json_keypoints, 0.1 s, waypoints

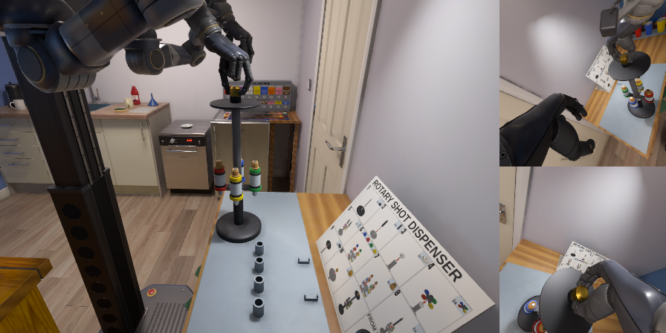R 422 -35 473, 0 0 -100, 94 -34 0, 25, tips 15 26 125, 24 66 125, 6 66 125, -10 42 57, -21 41 52. L 410 216 532, 0 0 -100, -82 57 0, 44, tips 15 -17 124, 23 -76 125, 7 -76 125, -10 -40 66, -22 -39 60. Base. Camera 485 -734 565, -3 91 -42, 100 4 0
{"right": {"points": [421.0, -35.2, 593.2, 400.6, -27.7, 473.2, 442.5, -42.7, 473.3], "thumb": [15.5, 26.4, 124.6], "index": [23.5, 65.8, 125.4], "middle": [6.0, 66.1, 125.2], "ring": [-10.2, 42.2, 57.4], "little": [-21.4, 40.9, 52.1]}, "left": {"points": [409.7, 216.2, 652.2, 383.6, 234.4, 532.1, 436.2, 198.0, 532.2], "thumb": [14.7, -17.2, 124.4], "index": [23.4, -76.0, 125.4], "middle": [6.6, -76.3, 125.3], "ring": [-9.9, -39.9, 66.2], "little": [-21.6, -38.7, 59.6]}, "base": [0.0, 0.0, 0.000]}

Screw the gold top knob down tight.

{"right": {"points": [421.3, -36.1, 592.0, 407.5, -31.3, 472.0, 435.3, -41.2, 472.0], "thumb": [15.5, 33.8, 123.0], "index": [23.7, 63.0, 124.2], "middle": [5.9, 62.8, 124.3], "ring": [-10.4, 42.2, 57.3], "little": [-21.4, 41.6, 51.5]}, "left": {"points": [409.3, 214.8, 652.3, 383.5, 233.5, 532.2, 436.0, 197.0, 532.3], "thumb": [14.5, -17.4, 124.4], "index": [24.3, -76.1, 125.4], "middle": [6.6, -76.0, 125.3], "ring": [-10.0, -39.8, 66.2], "little": [-21.3, -38.7, 59.6]}, "base": [-0.2, -0.1, 0.000]}
